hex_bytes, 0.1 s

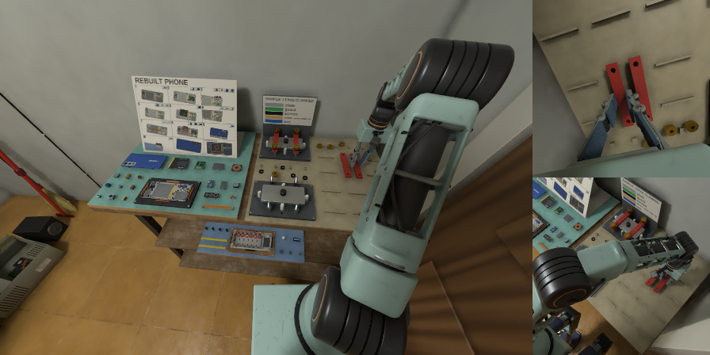R 377 541 555, 0 100 0, -99 0 10, 21. Base. Head 0 49. Camera 559, 0 75 66, 100 0 0

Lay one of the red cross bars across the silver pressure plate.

8008037A2800800800FFA800800800800800
